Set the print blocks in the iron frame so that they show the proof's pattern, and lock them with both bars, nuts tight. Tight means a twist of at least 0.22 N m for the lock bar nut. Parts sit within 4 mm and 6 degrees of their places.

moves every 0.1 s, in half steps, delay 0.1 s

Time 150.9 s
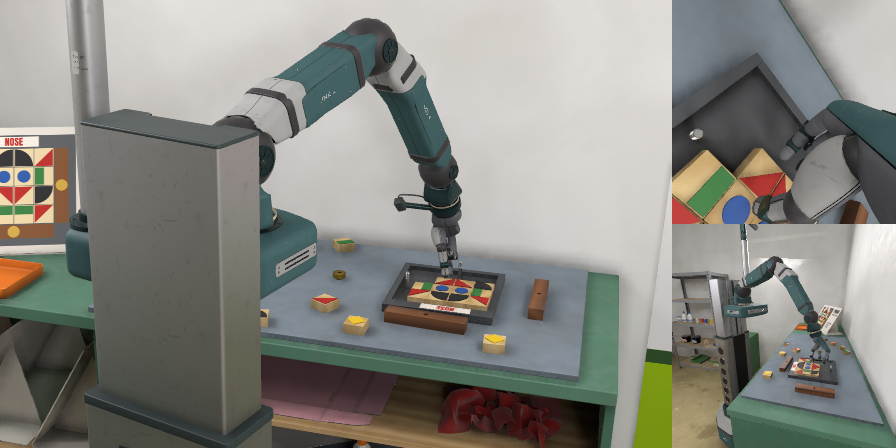C519 R561687718510594466525531592029t515517624i515578625m506543574e515563662

R500450500e499452498
R500456500e500456500
R501458502e500458500
R500458500e500458500
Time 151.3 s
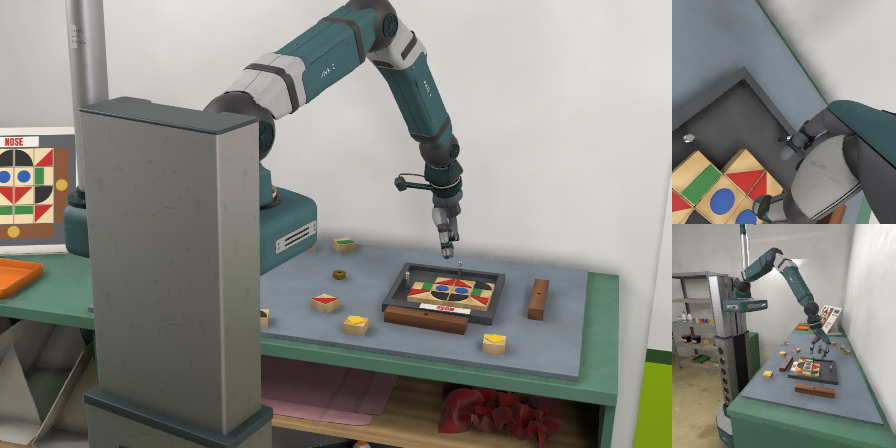C519 R561676718510594466525531592029t515517624i515578625m506543574e514552662

R500460500e500458500
R502464499e501462502
R502474499e502472503
hold
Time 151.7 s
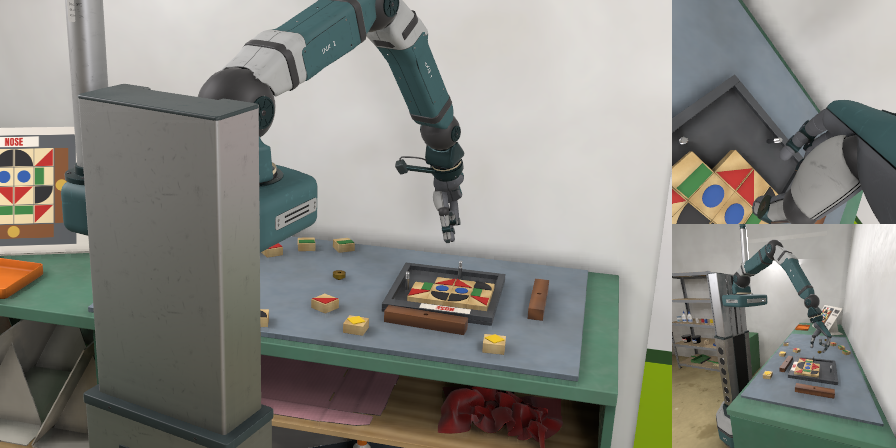C519 R561668718510594466525531592029t515517624i515578625m506543574e515544662

hold
hold
hold
hold
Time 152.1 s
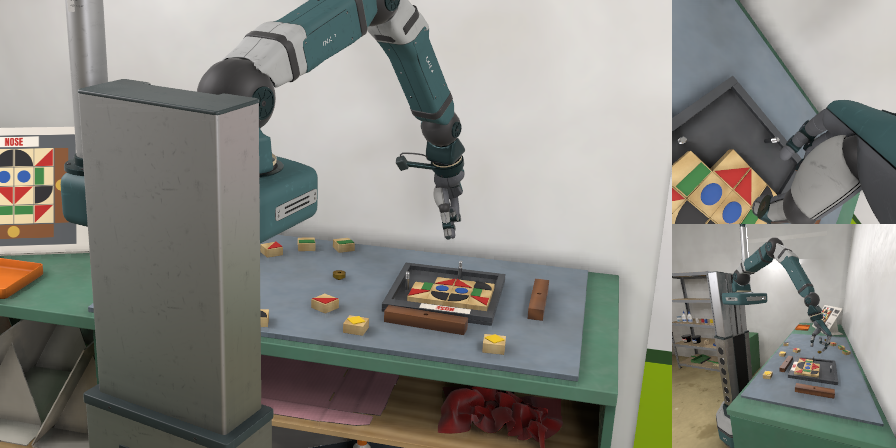C519 R561666718510594466525531592029t515517624i515578625m506543574e515542662

R466504486504500500500t500495500i500504500
R430510470506502499500
R400514456509502499500t500496500
R386516448512502500500
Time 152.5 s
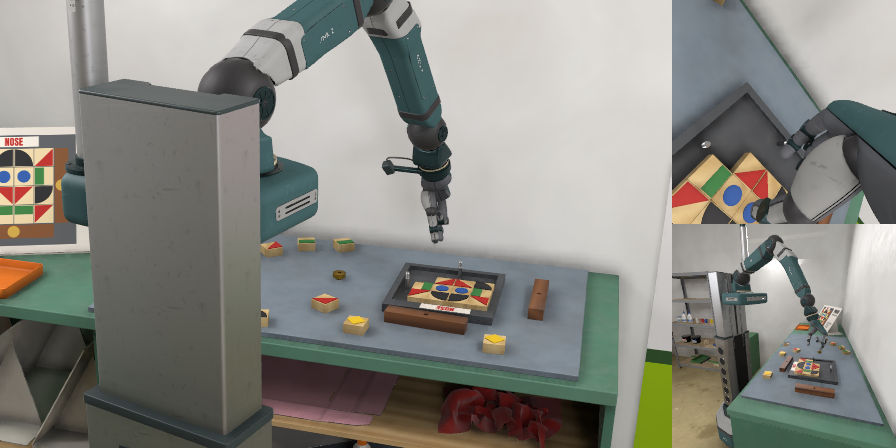C519 R552668714510595469526527593034t515513624i515581625m506543574e512539662

R379518445512500500500
R377520444512500500500
R375520445513498502500
R375520445513496502500
